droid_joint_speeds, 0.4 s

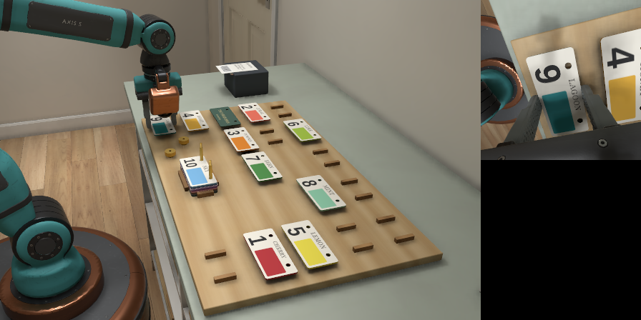R joints -36 -23 131 0 73 103, 338 200 39, 0 0 -100, 92 40 0, 54. Camera 665 -916 565, -9 87 -49, 99 11 0

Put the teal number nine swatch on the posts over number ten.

[0.28, -0.04, -0.17, 0.00, 0.21, -0.28, 0.60]
